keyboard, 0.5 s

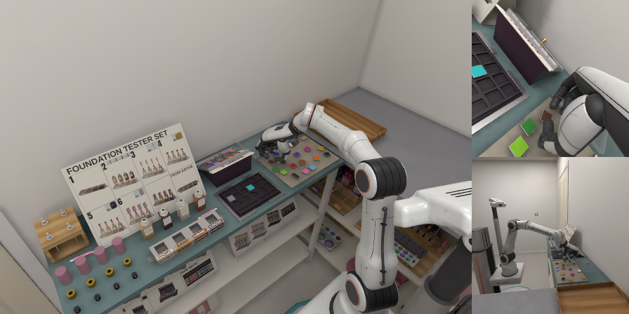R 157 898 1012, 1 100 -1, -86 1 50, 11, tips 24 43 155, 25 90 157, 9 62 106, -14 58 93, -31 56 84. Base. Camera 930, 0 66 75, 100 0 0

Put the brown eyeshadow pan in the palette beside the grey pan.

> a2 f3 w2 q1 x1
